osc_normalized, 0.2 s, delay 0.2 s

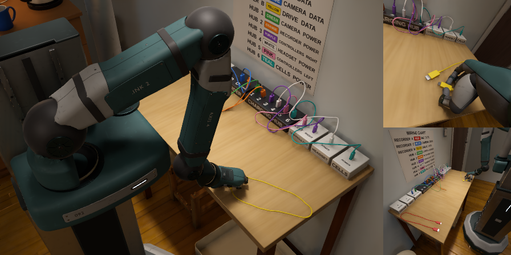R 95 395 -5, -27 18 -95, 54 84 1, 2, tips 17 35 105, 18 59 107, 7 45 63. Base. Camera 649 -47 897, -63 37 -68, 54 84 -5

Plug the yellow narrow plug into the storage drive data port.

[-0.006, 0.011, 0.004, 0.121, 0.131, -0.149, 1.00, 0.000, 0.000, 0.000, 0.000, 0.000, 0.000, 0.000, 0.000, 0.000, 0.000, 0.000, 0.000]
